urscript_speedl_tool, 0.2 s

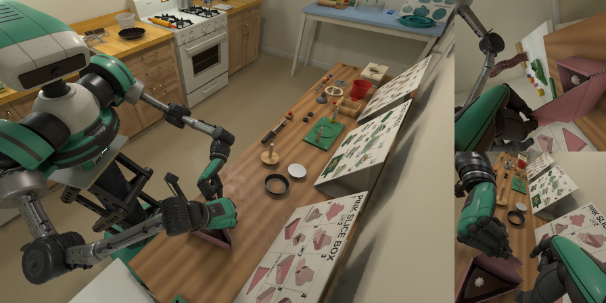R -36 601 304, -5 99 15, 89 -2 45, 43, tips 15 7 124, 15 87 126, 6 44 75, -10 40 66, -22 39 59. L -42 621 365, 40 47 -78, 89 2 46, 0, tips 15 -41 124, 17 -51 126, 6 -45 63, -10 -43 56, -22 -42 51. Base. Camera 1658, -2 72 69, 100 2 0

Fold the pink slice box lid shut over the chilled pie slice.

speedl(in_tool([-0.003, 0.001, 0.003, 0.00, 0.00, 0.00]), a=5) # right
rq_move(140) # right
set_thumb([0.000, 0.000, 0.000]) # right
set_index([0.000, 0.000, 0.000]) # right
set_middle([0.000, 0.000, 0.000]) # right
set_ring([0.000, 0.000, 0.000]) # right
set_little([0.000, 0.000, 0.000]) # right
speedl(in_tool([0.000, 0.000, 0.000, 0.00, 0.00, 0.00]), a=5) # left
rq_move(255) # left
set_thumb([0.000, 0.000, 0.000]) # left
set_index([0.000, 0.000, 0.000]) # left
set_middle([0.000, 0.000, 0.000]) # left
set_ring([0.000, 0.000, 0.000]) # left
set_little([0.000, 0.000, 0.000]) # left
set_base([0.000, 0.000, 0.00])
